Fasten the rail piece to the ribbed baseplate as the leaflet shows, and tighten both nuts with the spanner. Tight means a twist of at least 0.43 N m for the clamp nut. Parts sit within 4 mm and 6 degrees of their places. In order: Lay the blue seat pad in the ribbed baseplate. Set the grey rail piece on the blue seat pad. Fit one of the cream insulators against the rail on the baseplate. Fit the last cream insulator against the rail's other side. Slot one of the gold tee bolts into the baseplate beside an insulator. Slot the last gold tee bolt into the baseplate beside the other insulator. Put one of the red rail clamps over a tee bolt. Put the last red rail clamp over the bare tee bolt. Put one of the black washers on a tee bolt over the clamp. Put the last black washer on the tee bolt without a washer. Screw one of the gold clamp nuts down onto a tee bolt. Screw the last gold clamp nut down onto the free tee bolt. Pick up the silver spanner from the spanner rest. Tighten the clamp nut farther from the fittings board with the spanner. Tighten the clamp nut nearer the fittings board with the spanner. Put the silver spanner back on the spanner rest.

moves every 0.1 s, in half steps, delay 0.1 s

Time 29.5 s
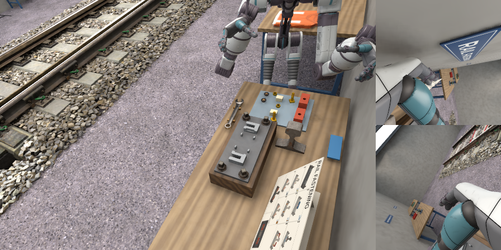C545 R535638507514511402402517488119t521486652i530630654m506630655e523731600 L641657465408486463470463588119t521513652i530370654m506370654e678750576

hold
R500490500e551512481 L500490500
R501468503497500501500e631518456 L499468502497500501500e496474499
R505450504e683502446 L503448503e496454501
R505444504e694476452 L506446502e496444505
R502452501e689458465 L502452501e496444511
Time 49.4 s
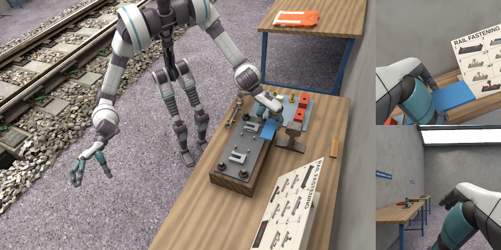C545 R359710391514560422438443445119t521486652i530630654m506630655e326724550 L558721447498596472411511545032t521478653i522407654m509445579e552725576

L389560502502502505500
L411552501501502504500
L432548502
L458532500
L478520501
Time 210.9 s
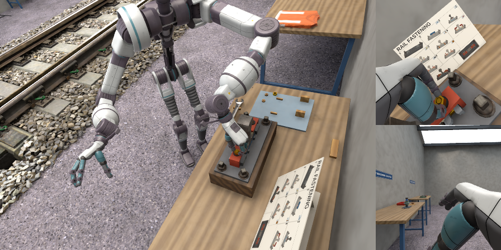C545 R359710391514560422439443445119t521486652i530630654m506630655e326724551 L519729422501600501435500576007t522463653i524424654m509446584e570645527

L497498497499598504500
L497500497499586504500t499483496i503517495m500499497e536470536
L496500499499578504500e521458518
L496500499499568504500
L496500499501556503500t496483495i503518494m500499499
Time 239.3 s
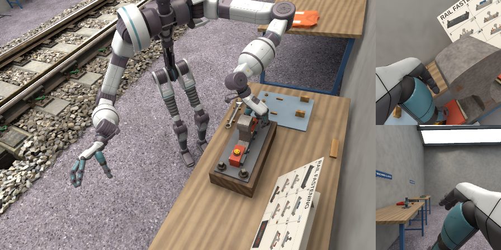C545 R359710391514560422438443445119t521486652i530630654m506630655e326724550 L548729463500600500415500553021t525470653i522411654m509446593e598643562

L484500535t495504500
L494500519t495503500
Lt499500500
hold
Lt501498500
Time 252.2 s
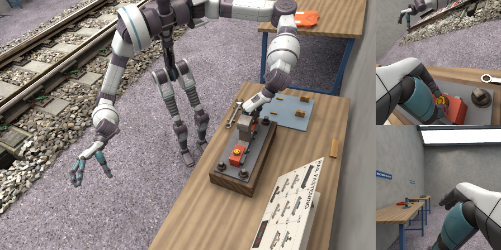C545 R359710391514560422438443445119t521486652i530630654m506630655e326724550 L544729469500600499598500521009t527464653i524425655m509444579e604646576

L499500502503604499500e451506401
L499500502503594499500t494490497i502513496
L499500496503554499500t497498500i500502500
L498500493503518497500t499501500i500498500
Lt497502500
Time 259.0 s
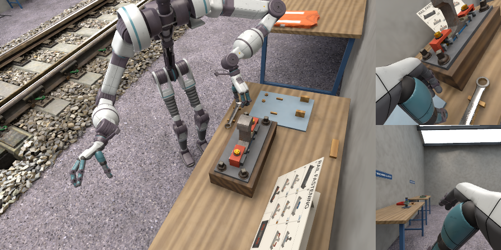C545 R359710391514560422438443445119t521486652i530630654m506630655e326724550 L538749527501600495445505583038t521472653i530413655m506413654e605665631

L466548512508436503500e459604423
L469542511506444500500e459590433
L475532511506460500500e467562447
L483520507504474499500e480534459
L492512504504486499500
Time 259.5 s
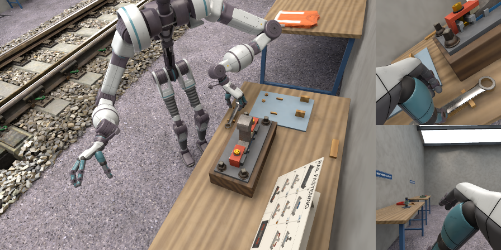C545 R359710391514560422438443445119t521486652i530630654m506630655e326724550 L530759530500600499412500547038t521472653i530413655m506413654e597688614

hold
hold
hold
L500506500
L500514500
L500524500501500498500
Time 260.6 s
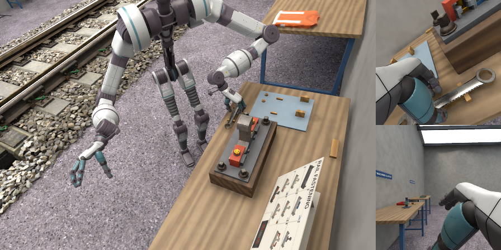C545 R359710391514560422438443445119t521486652i530630654m506630655e326724550 L529768530501600501410500544038t521472653i530413655m506413654e593693611

L500506500
hold
Lt500498500i500502500m500502500
Lt500495500i500506500m500505500
Lt500495500m500505500
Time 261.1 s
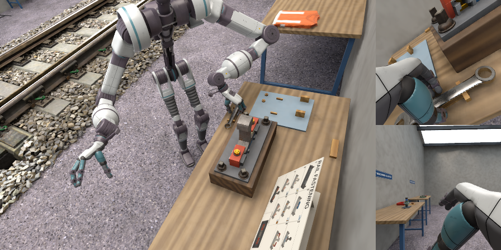C545 R359710391514560422438443445119t521486652i530630654m506630655e326724550 L529770530501600500410501544036t521471653i530414655m506414654e593693611

Lt500495500i500506500m500505500
Lt500496500i500506500m500505500
Lt500496500i500506500m500505500
Lt500496500i500506500m500505500
Lt500496499i500504499m500501499
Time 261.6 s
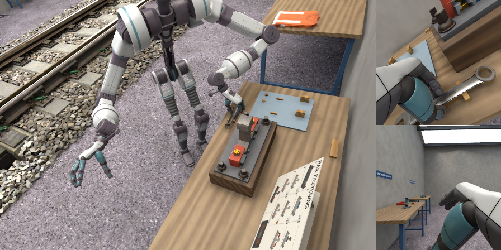C545 R359710391514560422438443445119t521486652i530630654m506630655e326724550 L529770530501600500410501544022t522465654i530423655m506422655e593693611

Lt501486496i500509497m500504498
Lt502477492i500515494m500506496
Lt502474492i499517494m500508497
L500496500t502475492i499518494m501509497
L500492500
L500484500
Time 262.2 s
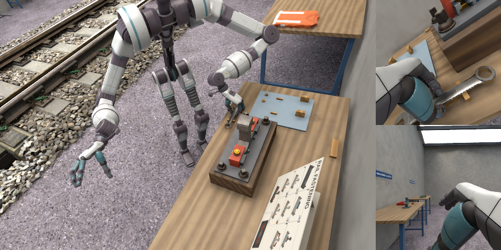C545 R359710391514560422438443445119t521486652i530630654m506630655e326724550 L529770530501600500410500544020t521463653i530423655m506422654e593693611

L500476500
L500472500
L500472500
L498478499
L500486500
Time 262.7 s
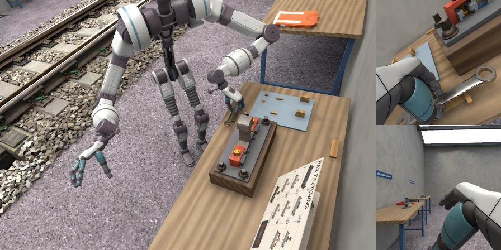C545 R359710391514560422438443445119t521486652i530630654m506630655e326724550 L529764530501600500410500544019t521463653i530424655m506422654e594692611

L500492500
hold
hold
hold
L492490491498500499500
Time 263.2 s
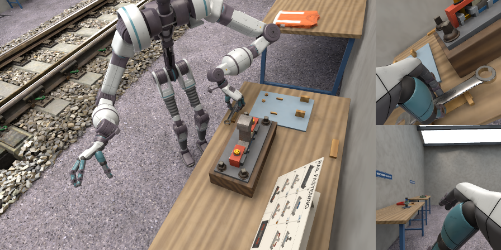C545 R359710391514560422438443445119t521486652i530630654m506630655e326724550 L529762530501600500410501544019t521463653i530424655m506422654e594691611

L484480480e496504473
L472466463496502499500e490508454
L460454449496502501500e483514439
L449440434494502500500e475520420
L445434426492504499500e470520409
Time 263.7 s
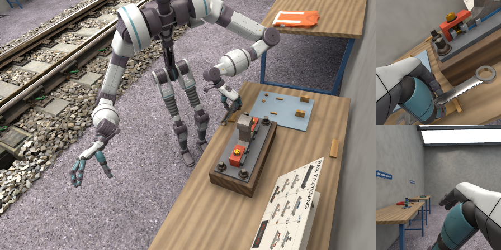C545 R359710391514560422438443445119t521486652i530630654m506630655e326724550 L522754521501600497411502545019t521463653i530424655m506422654e592693602

L453442433494504500500e472514421
L464454445496502501500e476504433
L467460453494502500500e491472421
L466456444492502499500e500438394
L460444425492502499500e494422375
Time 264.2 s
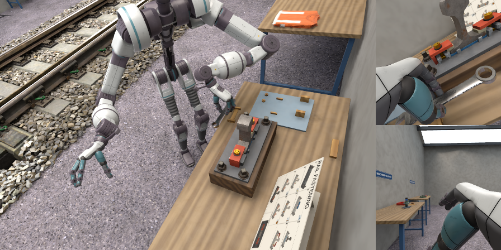C545 R359710391514560422438443445119t521486652i530630654m506630655e326724550 L511741504501600490412505547019t521463653i530424655m506422654e586694581

L454438411494502500500t504475492e481424377
L456440407494504500500e470438395
L460442406494504500500e466456414
L465444404496504501500e462470426
L470444397496502501500e460470431
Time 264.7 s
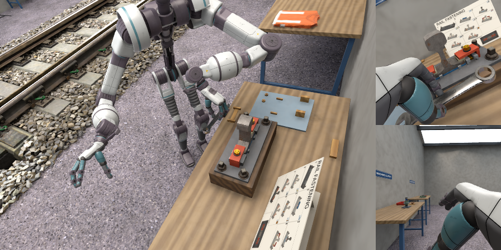C545 R359710391514561422438443445119t521486652i530630654m506630655e326724550 L500725479501599484413509549019t522463653i530424655m506423654e580677551

L473450392496502499500e461468436
L479454389498504499500e459466440
L484460387502504501500e460466444
L493464384504504501500e459464446
L500468382504504499500e459464448
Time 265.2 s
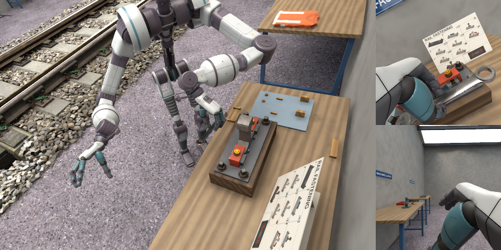C545 R359710391514560422438443445119t521486652i530630654m506630655e326724550 L493713449501599485414509551019t522463653i530424655m506423654e569668533

L507476380504502499500e457468452
L512482379506502500500e452468454
L516492379508504501500e448470455
L517508381508504501500e443478455
L517526388508504501500e436490457
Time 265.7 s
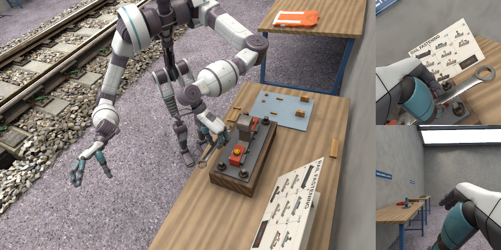C545 R359710391514560422438443445119t521486652i530630654m506630655e326724550 L496709417500600494416504554019t522463653i530424655m506423654e555659519

L516546396507504498500e429500461
L515560408506502500500e425508466
L509568425504502499500e429516474
L505562447503502499500e441518482
L503546467e461514491
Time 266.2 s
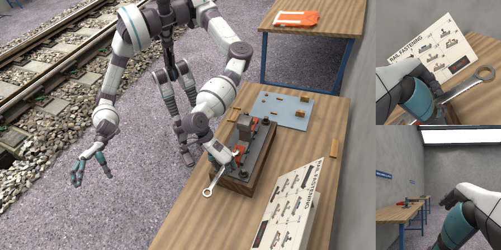C545 R359710390514561422438443445119t521486652i530630654m506630655e326724550 L499723393500600503417498556019t522463653i530424655m506423654e535659508

L503526484e480508497
hold
L502502501498502499500
hold
hold
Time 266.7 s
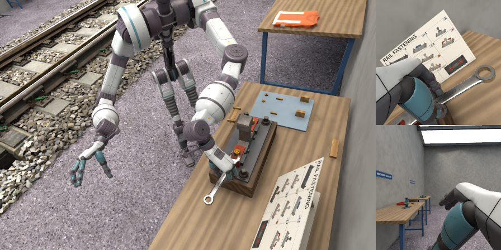C545 R359710391514560422439443445119t521486652i530630654m506630655e326724550 L499728390500600502418499557019t522463653i530424655m506423654e529661507

hold
L500502500
L501504503500504500500
L501508504500506500500
L502506505
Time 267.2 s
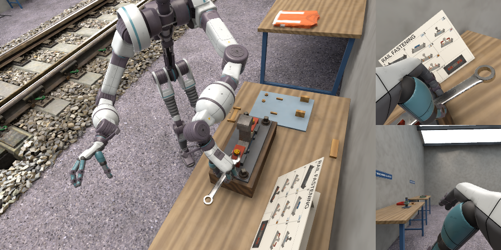C545 R359710391514560422438443445119t521486652i530630654m506630655e326724550 L499729390501600502419499558019t522463653i530424655m506423654e529661507

L504504508500502500500
L503500510
L504498512
L504498512
L504498512
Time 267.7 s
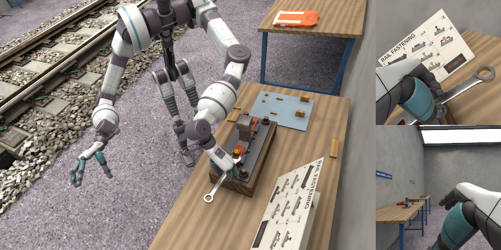C545 R359710391514560422438443445119t521486652i530630654m506630655e326724551 L500730392501600502420499559019t522463653i530424655m506423654e532662509

L504498512
L502498511
L503498510
L503498510
L504498512
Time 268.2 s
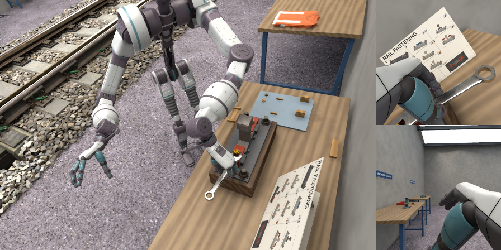C545 R359710391514560422439443445119t521486652i530630654m506630655e326724551 L501730395501600502420499559019t522463653i530424655m506423654e536663510

L504498512
L506498513
L504496512
L503498510
L501498504
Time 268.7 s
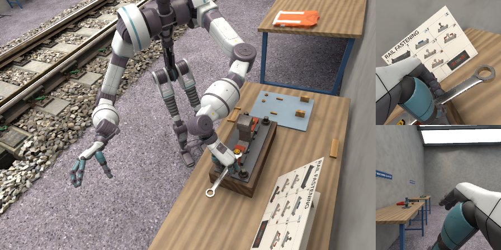C545 R359710391514560422439443445119t521486652i530630654m506630655e326724551 L502730398501600502420499559019t522463653i530424655m506423654e539664512

hold
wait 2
Lt502475492i500518493
hold
L496498505500506500500
L485498512500518500500
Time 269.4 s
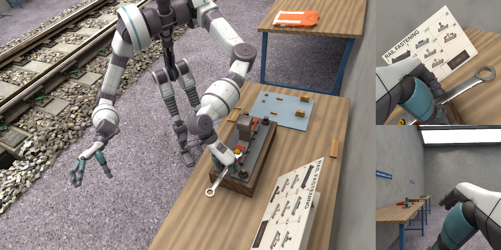C545 R359710391514560422438443445119t521486652i530630654m506630655e326724550 L502730398501600502420499559019t522463653i531424655m507423654e540664512

L475500519500530500500e533496515
L469498528500538500500e542496521
L468496533500544500500e549498525
L468498538501546503500e552500528
L471500543501548503500e554498533
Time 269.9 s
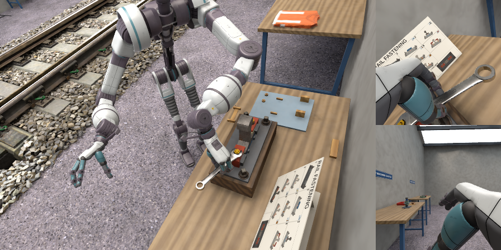C545 R359710391514560422439443445119t521486652i530630654m506630655e326724550 L496730403502600502439500579019t523463653i531424655m507423654e548664516

L474498546499550502500e555496536
L479498550501550503500e555494538
L482500553502550501500e553494537
L487498551502548501500e551492536
L492500548501546503500e549492536
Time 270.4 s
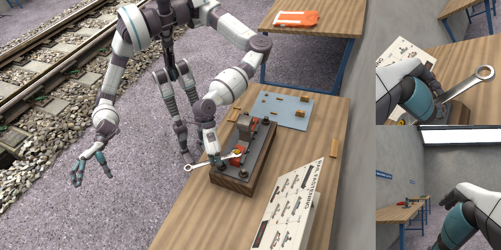C545 R359710390514560422439443445119t521486652i530630654m506630655e326724551 L490730415503600501481500598019t523462653i531423655m507422655e563662525

L496498543501542503500e543490534
L499496540501536503500e536488529
L500496532501526503500e528490524
L500498519
L500498506502504501500
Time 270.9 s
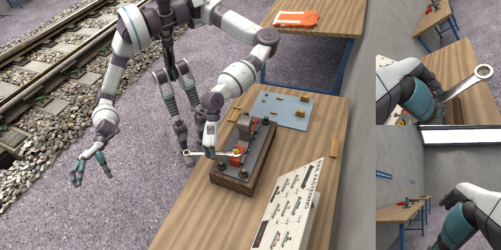C545 R359710390514560422439443445119t521486652i530630654m506630655e326724551 L489730426503600499516500599019t523462653i531423655m506422655e573660534

hold
hold
L498498499502496501500
L498500495500494500500
L494500492500492500500
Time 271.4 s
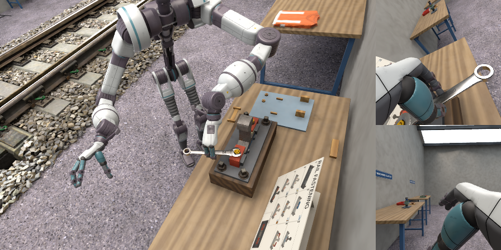C545 R359710390514560422439443445119t521486652i530630654m506630655e326724550 L489730426503600500517499598019t523462653i531423655m506422655e573660534

L491498490500490500500
L485496489502492501500
L482496490502494501500
L477496492500496500500
L475498494
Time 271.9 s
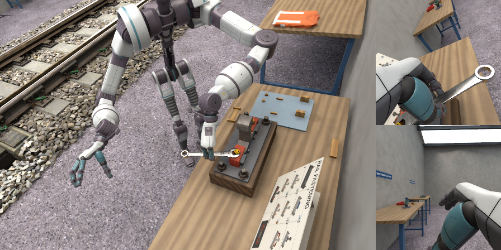C545 R359710391514560422438443445119t521486652i530630654m506630655e326724551 L486730424502600501511499599019t522462653i531423655m507422655e570661531

L476498496
L476494502
L477488518498502499500e501494498
L479482537496504501500e516492510
L488480568494508500500e536496531
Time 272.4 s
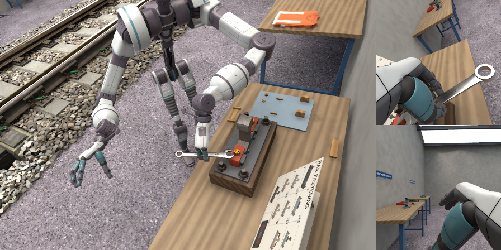C545 R359710390514560422438443445119t521486652i530630654m506630655e326724550 L479729424502600500511500599019t522462653i531423655m507422655e567662528

L498482592493512502500e553500550
L516490609493514502500e567502569
L532500617496516501500e573502582
L545504615500518500500e575494591
L556506608503518499500e572484594
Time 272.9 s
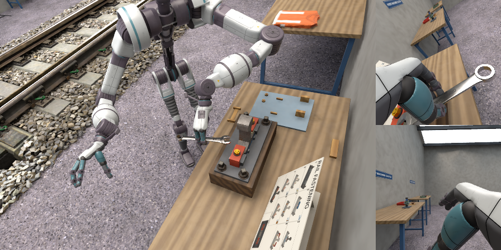C545 R359710391514560422439443445119t521486652i530630654m506630655e326724551 L481726449502600493521507597019t522462653i531423655m507422655e581662543

L570506600507516498500e570474598
L578506592509514499500e564466598
L580504576509512499500e556462591
L572506562509510499500e543466578
L553504541509508499500
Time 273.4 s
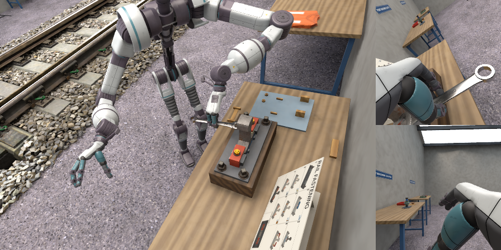C545 R359710391514560422439443445119t521486652i530630654m506630655e326724551 L499728474502600496535503594019t522462653i531423655m507422655e599656569

L534500524
L516500510
hold
hold
hold
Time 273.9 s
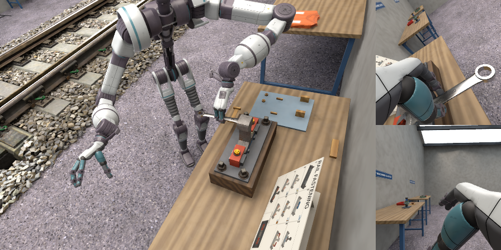C545 R359710391514560422438443445119t521486652i530630654m506630655e326724550 L507729481503600500538499592019t522462653i531423655m507422655e603652578

hold
L504500501
L506500502500502500500t502476492m500510495
L508502501
L509502499498502499500
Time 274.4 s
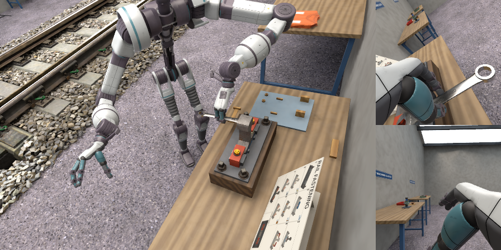C545 R359710391514560422438443445119t521486652i530630654m506630655e326724550 L508729481503600500539499592019t522462653i531423655m506422654e603652579

L511502499
L511500499
L511498499
L511498499
L511498499
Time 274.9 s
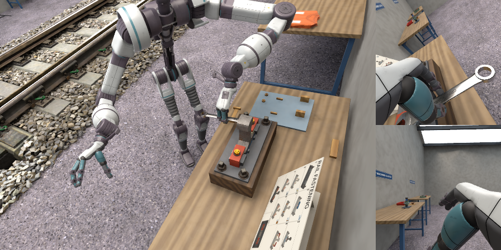C545 R359710391514560422438443445119t521486652i530630654m506630655e326724550 L511730481503600499540499592019t522462653i531423655m506422654e604652581

L511498499
L511498498
L513498498
L513498498
L511498498
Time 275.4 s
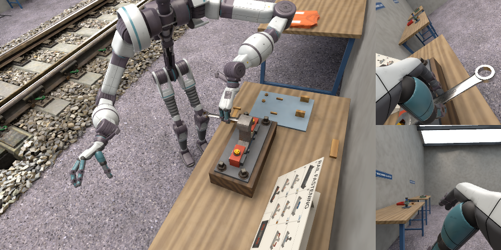C545 R359710391514560422438443445119t521486652i530630654m506630655e326724550 L514730481503600499540499592019t522463653i531423655m506422654e605651583

L511498499
L511498499
L509498499
L504498499
hold
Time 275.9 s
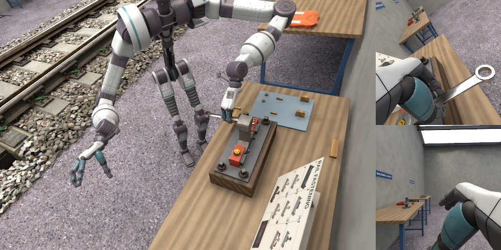C545 R358710391514560422438443445119t521486652i530630654m506630655e326724551 L517730480503600499540499592019t523462653i531423655m506422654e605650584

hold
L508498513501514498500e506480508
L512498525500528500500e510468520
L520498534500536500500
L525500538502540501500
L531498540502546501500
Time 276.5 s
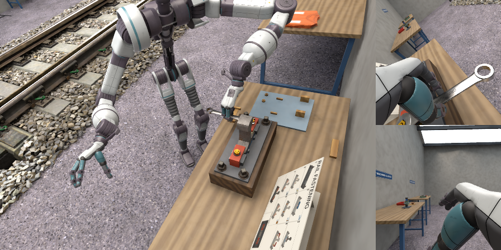C545 R358710390514560422438443445119t521486652i530630654m506630655e326724550 L519730485503600499555499584019t523462653i531423655m506422654e607645588

L535498539502548501500
L540500537502550501500
L545500534502550501500
L547498529500550500500
L549498525502548501500e501502509
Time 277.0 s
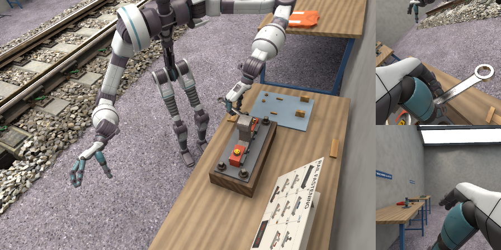C545 R358710391514560422438443445119t521486652i530630654m506630655e326724551 L527730494503600498586499552019t523462653i531423655m506422654e609640596

L549500519502546501500e500502500
L548500514502544501500e499504496
L545500511501540498500e497504490
L538498507501534498500e498502489
L524498504503520499500t501478493i498521493m500510497e499500491
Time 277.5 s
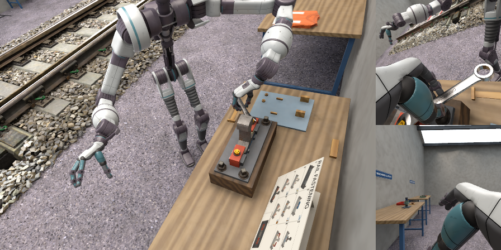C545 R358710391514560422438443445119t521486652i530630654m506630655e326724551 L539730499501600497599500513019t523462653i531422655m506422654e609642597

L514500503e500500494
Le501496498
hold
hold
L502500501500498500500
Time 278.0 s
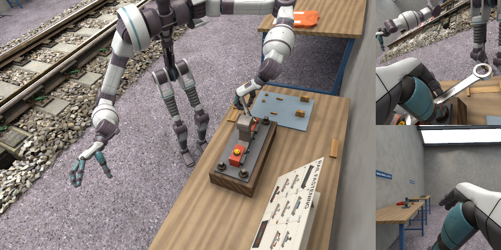C545 R358710391514560422438443445119t521486652i530630654m506630655e326724550 L541730499501600498600499504019t523461653i530421655m506421655e609642595

L497500501500494500500
L495498502501492498500
L492498504501490498500
L489500509500488500500
L486500516500490500500
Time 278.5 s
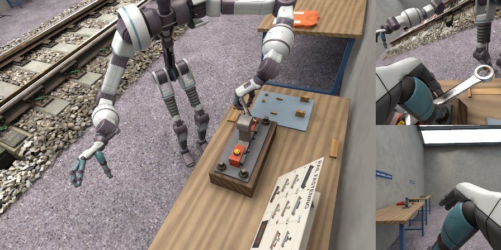C545 R359710391514560422439443445119t521486652i530630654m506630655e326724550 L540730499501600498600499510019t522463653i530424655m506423655e609642596

L486498523
L488498523t502475492i500518493
L490498524
L492498523500498500500
L492496523500490500500e504490527
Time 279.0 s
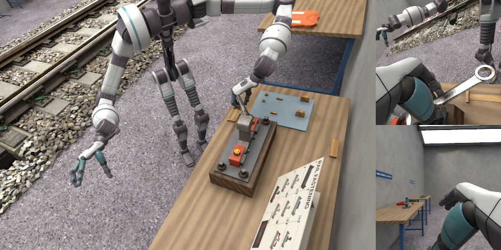C545 R359710391514560422439443445119t521486652i530630654m506630655e326724550 L536730505501600498599499514019t522463653i531424655m506423655e610642601

L496496524500478500500e505486535
L499492527500464500500
L502496530499452502500
L504498531499444502500
L504504531500440500500
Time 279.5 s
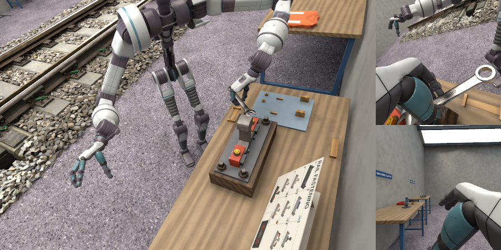C545 R359710391514560422438443445119t521486652i530630654m506630655e326724550 L536729512502600499592499539019t521463653i531424655m506423655e611639613

L502512526500438500500
L501518522499440502500
L501522517499442502500e493526546
L499524515498444499500
L497528514499444497500
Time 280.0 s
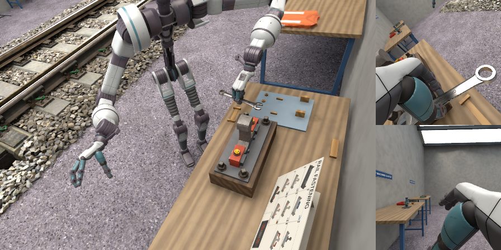C545 R359710391514560422439443445119t521486652i530630654m506630655e326724550 L536733518501600500557499582019t521463653i531424655m506423655e611641629

L498528512501442498500
L497530514500438500500
L495530513498436499500
L496530511499436497500
L494530511501436498500e490552461
